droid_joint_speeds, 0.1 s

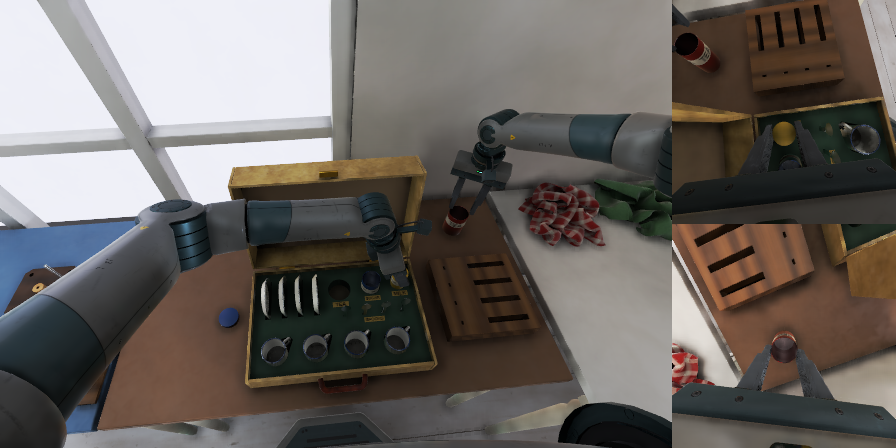R joints 80 44 -110 69 -88 62 -124, 679 -418 112, 0 0 -100, 50 87 0, 46. L joints 60 2 -93 86 -119 63 -4, 497 -206 92, 0 -35 -94, -100 0 0, 39. Torso joints 845. Base. Head -5 53. Camera 131 -10 802, 60 -5 -80, -9 -100 0

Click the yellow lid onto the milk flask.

[0.00, 0.00, 0.00, 0.00, 0.00, 0.00, 0.00, 0.64, 0.00, 0.00, 0.00, 0.00, 0.00, 0.00, 0.00, 0.77, 0.000, 0.000, 0.000, 0.00, 0.00, 0.00]
